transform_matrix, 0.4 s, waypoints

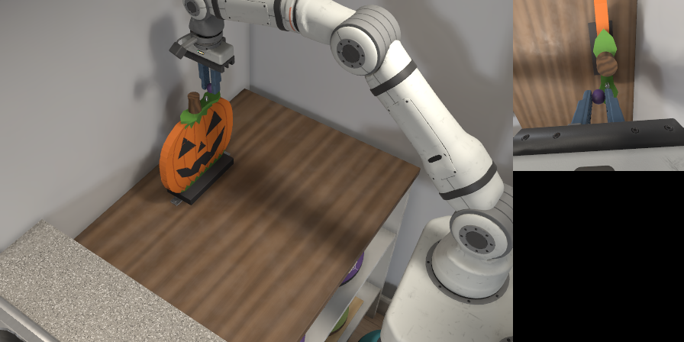R 721 -100 284, -1 0 -100, 99 -13 -1, 19. Base. Camera 106 820 1168, 32 -60 -73, -88 -48 0
matrix: 0.128 0.992 -0.009 0.721 0.992 -0.128 -0.001 -0.100 -0.002 -0.009 -1.000 0.284; gripper: 0.019
base: 0.000 0.000 0.000

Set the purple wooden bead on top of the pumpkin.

matrix: 0.125 0.992 -0.004 0.738 0.992 -0.125 -0.006 -0.101 -0.006 -0.004 -1.000 0.268; gripper: 0.009
